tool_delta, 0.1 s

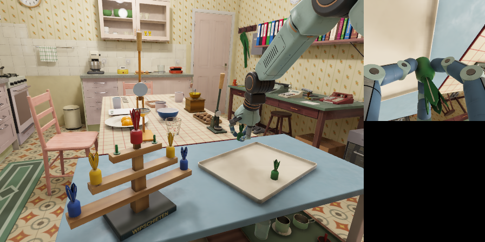R 247 302 822, -5 91 42, -15 -42 90, 20, tips 0 -19 146, 16 9 146, -15 8 146. Base. Camera 1177, 0 29 96, 100 -2 0

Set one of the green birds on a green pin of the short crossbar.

R531486459498503491485t500513494i485491491m515493493
